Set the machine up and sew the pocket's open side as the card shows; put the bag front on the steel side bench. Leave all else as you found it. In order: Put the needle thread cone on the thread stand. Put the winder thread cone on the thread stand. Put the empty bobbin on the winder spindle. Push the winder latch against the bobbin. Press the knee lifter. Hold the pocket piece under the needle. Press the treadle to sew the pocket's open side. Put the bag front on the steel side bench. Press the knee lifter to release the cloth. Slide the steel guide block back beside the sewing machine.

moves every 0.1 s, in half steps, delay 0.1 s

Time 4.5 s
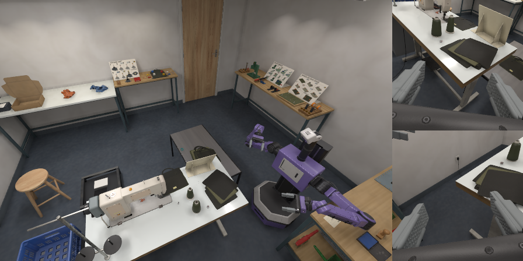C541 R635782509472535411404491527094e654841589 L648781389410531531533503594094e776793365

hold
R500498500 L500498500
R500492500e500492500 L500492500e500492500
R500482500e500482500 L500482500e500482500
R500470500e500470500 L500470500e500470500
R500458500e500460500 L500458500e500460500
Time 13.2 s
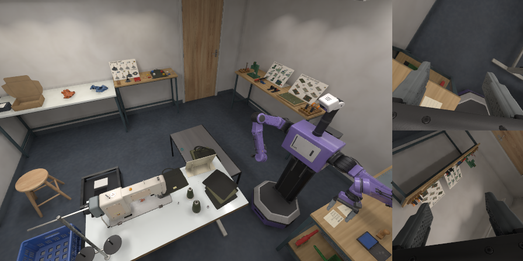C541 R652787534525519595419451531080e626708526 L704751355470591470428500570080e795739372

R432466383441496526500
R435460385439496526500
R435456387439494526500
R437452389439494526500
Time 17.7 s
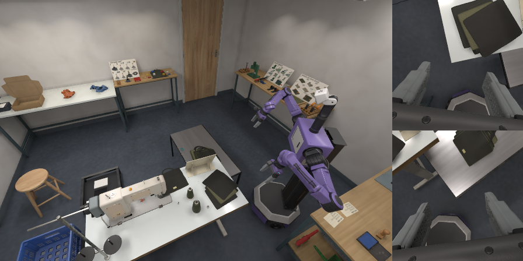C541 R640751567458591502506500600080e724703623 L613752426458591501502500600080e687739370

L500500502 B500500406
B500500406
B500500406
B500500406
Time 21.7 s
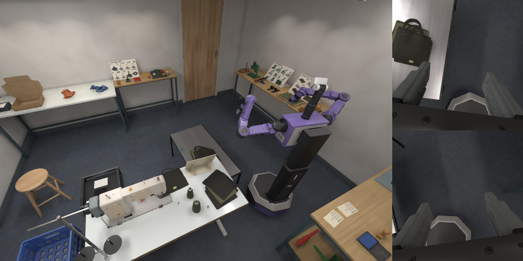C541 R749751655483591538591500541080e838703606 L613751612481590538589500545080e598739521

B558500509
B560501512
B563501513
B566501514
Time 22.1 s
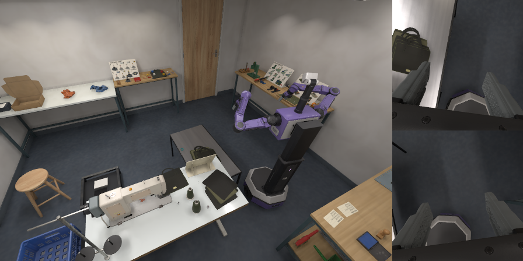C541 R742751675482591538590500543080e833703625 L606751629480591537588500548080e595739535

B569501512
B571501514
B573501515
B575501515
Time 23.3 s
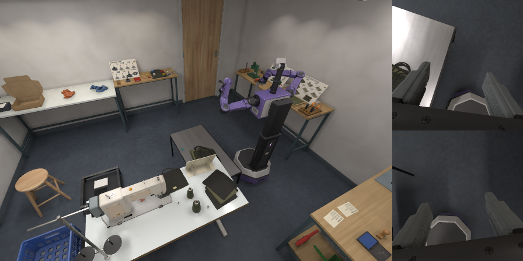C541 R697751766477591535584500555080e792703733 L569751703475591534581500559080e569739610

B584501516
B584501515
B584501517
B583502518
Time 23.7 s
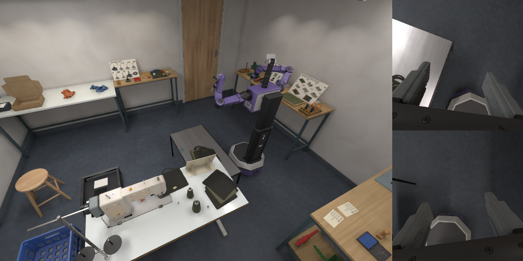C541 R678751797475591534581500559080e775703768 L553751727473591533578500563080e558739634

B582501516
B581501516
B580501515
B580502517
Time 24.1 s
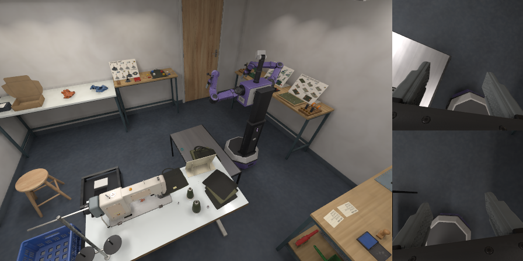C541 R659751826474591533578500562080e757703801 L537751750472591532575500566080e546739658

B578502516
B577501515
B574501513
B573501514
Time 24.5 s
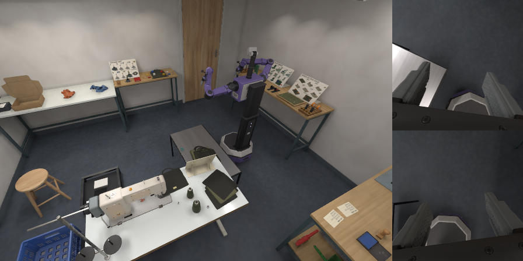C541 R639751852472591531575500566080e738703831 L520752772471591531572500569080e533739680

B570501515
B568501513
B565501513
B563501513
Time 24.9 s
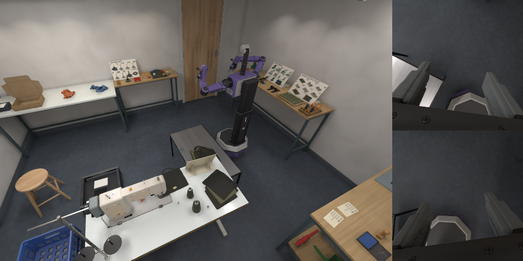C541 R620752875471591530573500569080e720703858 L505752790470591529569500572080e522739698

B560501512
B557501511
B554501510
B551501509
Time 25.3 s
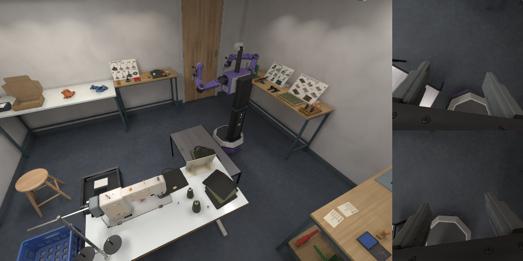C541 R606752891470591529571500571080e708703875 L493752803469591529567500574080e514739710

B547501508
B543501508
B540500507
B537500506
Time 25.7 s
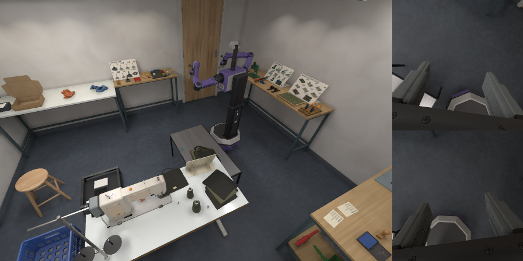C541 R591752907469591528569500573080e692703897 L481752816468591528565500576080e503739725

B533500506
B529500507
B525500505
B521500505
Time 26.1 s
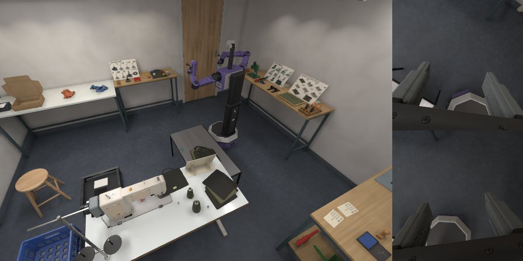C541 R583752916469591528568500574080e685703905 L474752823468591527564500577080e498739732

B517500505
B513500504
B509500502
hold
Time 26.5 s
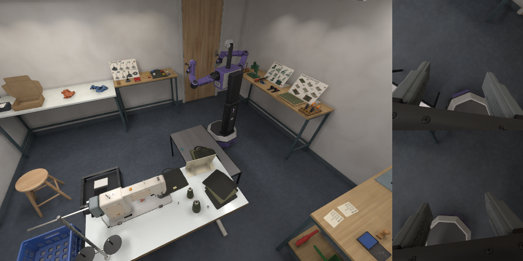C541 R578752921469591528567500574080e680703912 L470752827467591527563500577080e495739737

B502500502
L502498498 B503500504
B506500507
B510500509
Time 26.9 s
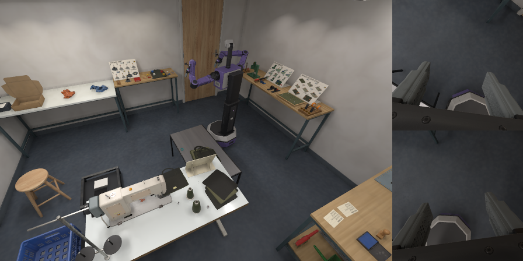C541 R577751922468591528566500575080e677703914 L470751827467590527563500578080e494739737

B514500512
B518501515
B521501517
B525501519
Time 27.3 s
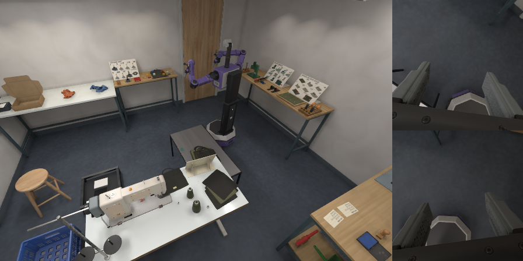C541 R568751926467591526563500578080e669703922 L465751826466591525559500581080e493739738

B528501521
B532501525
L498502500 B535501527
R498500500 B539501529
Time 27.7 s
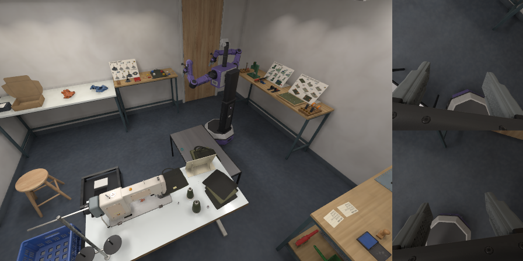C541 R552751932466591524558500582080e653703935 L456751826464590523554500584080e490739739

L498500498500498500500 B541501533
B545502536
R498500500 L500500500 B547502540
B551502541
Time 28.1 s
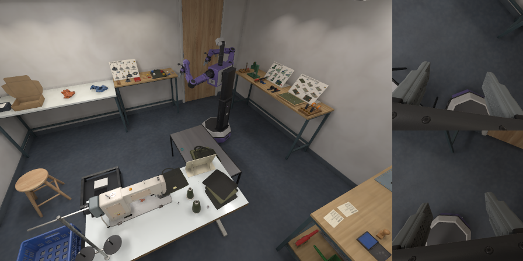C541 R528751939463591520549500587080e628703952 L443751823462590519544500590080e486739741

L498502500 B553502542
B556502546
B559503549
B562503551
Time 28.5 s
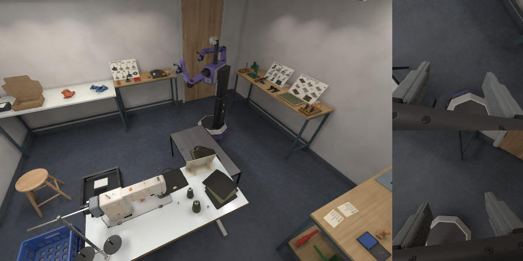C541 R498751944461591516538500593080e595703970 L428751819460590514533500595080e481739742

R498500498 B564503552
B566503553
B568504556
B570504558
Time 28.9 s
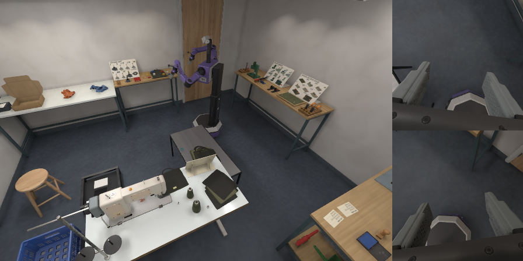C541 R461751945459591510524500597080e554703986 L411751811458590508518500598080e475739743

B572504559
B574504559
B576505562
B577505564
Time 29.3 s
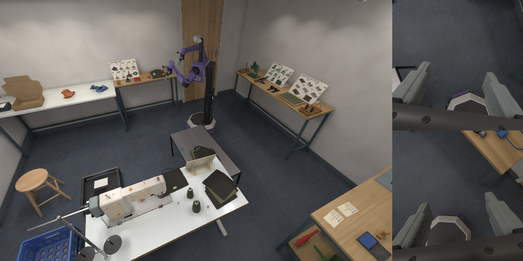C541 R420751940458591503507500600080e504703995 L393751799457590501501500600080e467739743

B578505564
B579505564
L502500498 B581505565
B582506566
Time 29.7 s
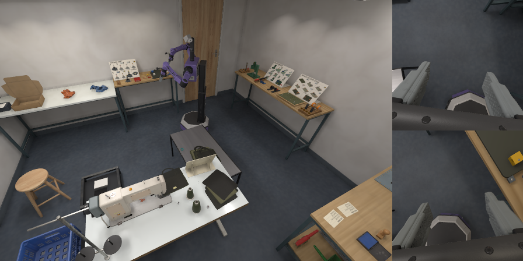C541 R378751927458591495489500599080e450703996 L377751783458590493483500599080e460739742

B583506567
B583506567
B583505565
B583506566
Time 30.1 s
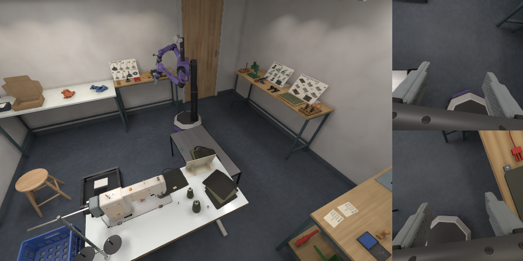C541 R341751907460591488472500596080e408703990 L365751766460590486467500594080e455739740

B584506567
B584506567
R499500496 B583505564
B583505565
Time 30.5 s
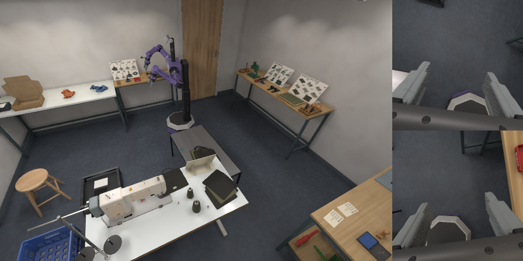C541 R300751874464591480452500588080e341703966 L353751741464591478447500585080e446739734

B583505565
B582505565
B581505564
B580505563
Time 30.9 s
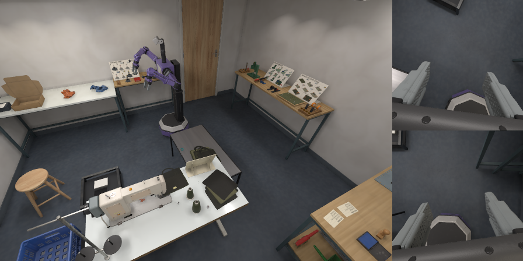C541 R270751839468591473436500577080e293703937 L348751718469591471432500573080e440739729

B579505562
B577504561
B576504560
B575504559
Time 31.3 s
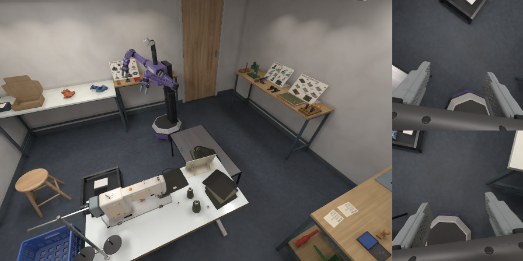C541 R251751805473591469425500566080e263703911 L346751698474591467421500562080e436739724

B574504559
B571504556
B569503555
B567503553
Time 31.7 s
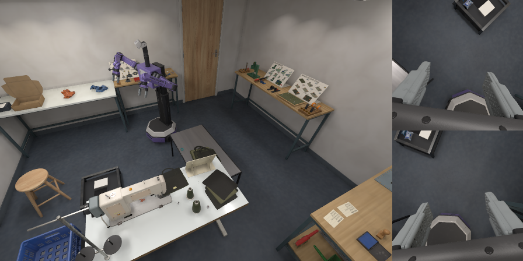C541 R235752762479591464414500551080e224703863 L349752675480591462411500546080e432739716

B565503552
B563503552
B561503548
B558502546
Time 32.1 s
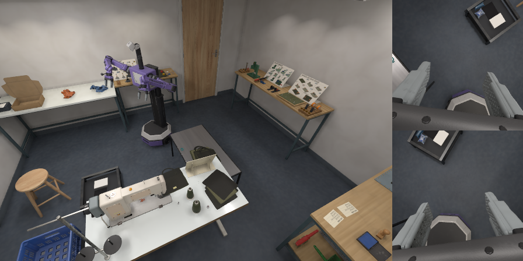C541 R229751727484591461407500538080e203703825 L354751657486591460405500533080e430739710

L500500500 B555502544
B552502542
R501498504 B550502541
B546502537
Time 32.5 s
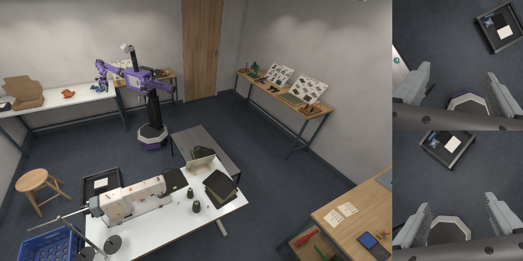C541 R227751697489591460404500526080e190703791 L360751643491591458402500521080e429739705

B543501534
B540501532
B538501529
B534501528
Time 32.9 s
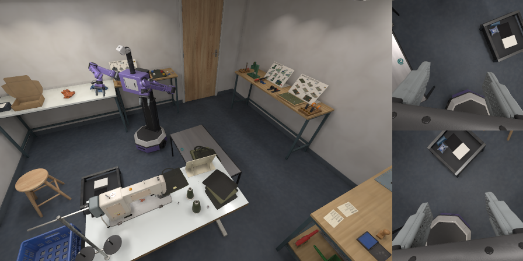C541 R228751677493591459402500518080e184703770 L365751634494591458401500513080e429739701

B530501524
B527501522
B524501519
R499498504 L498498500 B520500515
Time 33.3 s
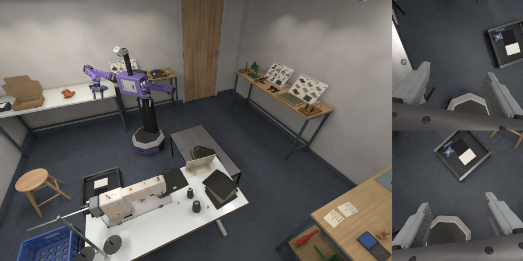C541 R231751660495591459401500511080e179703749 L370752627497591458400500506080e429739699

R498500502 L498500500 B516500513
R498500502498500500500 B513500511
B510500510
B506500506
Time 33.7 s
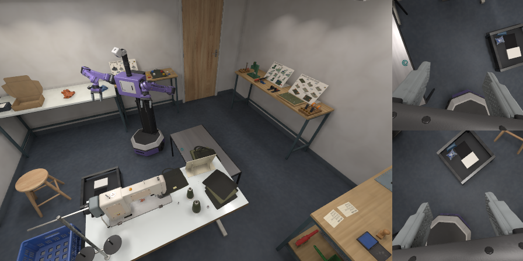C541 R232751651497591458400500508080e178703738 L372752622499591458400500503080e429739696

hold
hold
R501498504
hold
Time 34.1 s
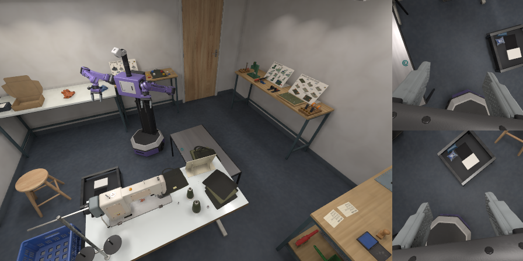C541 R232751650497591458400500508080e177703735 L373752622499591457400500502080e429739696

hold
L500500498
hold
hold
